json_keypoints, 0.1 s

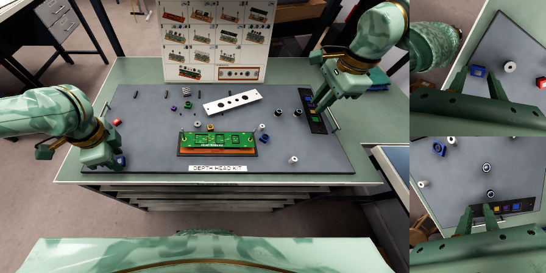R 496 -333 112, 0 1 -100, 100 -1 0, 25. L 353 248 38, -1 0 -100, 95 31 -1, 44. Base. Head 0 58. Camera 171 0 453, 53 0 -85, 0 -100 0
{"right": {"points": [496.0, -334.3, 231.8, 473.5, -333.1, 111.8, 518.4, -333.4, 111.8]}, "left": {"points": [353.8, 248.0, 158.5, 383.2, 257.6, 38.2, 322.6, 237.5, 38.7]}, "base": [0.0, 0.0, 0.000], "head": [0.000, 1.013]}

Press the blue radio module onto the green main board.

{"left": {"points": [353.5, 248.0, 149.7, 383.0, 258.2, 29.6, 322.6, 237.7, 29.9]}, "head": [-0.002, 1.010]}
